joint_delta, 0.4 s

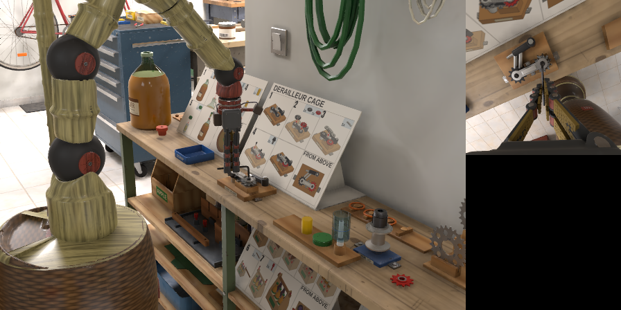R joints -31 4 23 109 -1 43 -146, 440 239 97, 1 -1 -100, -4 -100 1, 3. Torso joints 63. Base. Camera 155 -1301 708, 17 92 -35, 98 -19 -1

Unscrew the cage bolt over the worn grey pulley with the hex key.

R489510497485505508665497 B500500500
